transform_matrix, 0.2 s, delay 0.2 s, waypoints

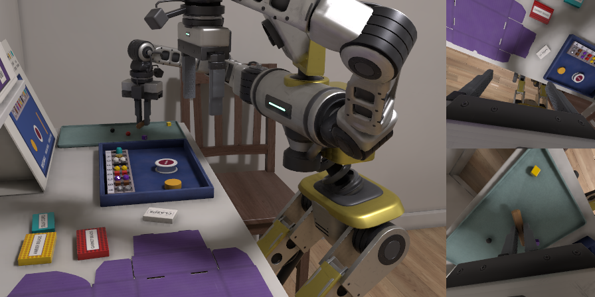R 310 -451 42, 0 0 -100, -79 61 0, 13. L 378 205 263, 0 0 -100, 0 -100 0, 110. Base. Camera 674 960 456, -39 -86 -33, -92 40 2
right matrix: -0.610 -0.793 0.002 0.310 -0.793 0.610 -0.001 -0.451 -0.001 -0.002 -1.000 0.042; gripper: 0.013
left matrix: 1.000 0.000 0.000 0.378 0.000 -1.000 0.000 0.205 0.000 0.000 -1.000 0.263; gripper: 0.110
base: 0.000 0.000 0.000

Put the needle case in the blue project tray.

right matrix: -0.801 -0.599 -0.006 0.312 -0.599 0.801 0.000 -0.401 0.004 0.004 -1.000 0.067; gripper: 0.000
left matrix: 1.000 0.000 0.000 0.378 0.000 -1.000 -0.001 0.205 0.000 0.001 -1.000 0.262
